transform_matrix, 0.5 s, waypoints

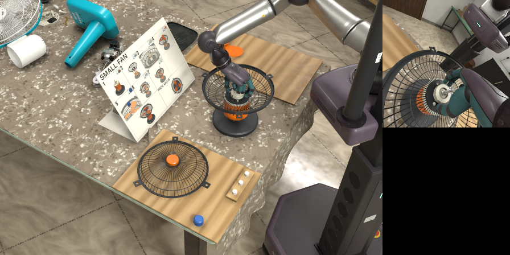R 334 337 162, -1 1 -100, -62 -79 -1, 55, tips 15 11 124, 24 82 125, 6 82 125, -10 40 65, -21 39 59. Base. Camera -839 946 1391, 64 -23 -74, -35 -94 -1
matrix: 0.786 -0.619 -0.006 0.334 -0.619 -0.786 0.012 0.337 -0.012 -0.006 -1.000 0.162; gripper: 0.055; thumb: 0.015 0.011 0.124; index: 0.024 0.082 0.125; middle: 0.006 0.082 0.125; ring: -0.010 0.040 0.065; little: -0.021 0.039 0.059
base: 0.000 0.000 0.000

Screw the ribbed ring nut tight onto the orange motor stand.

matrix: 0.891 0.454 -0.004 0.335 0.454 -0.891 0.001 0.337 -0.003 -0.003 -1.000 0.162; ring: -0.010 0.040 0.066
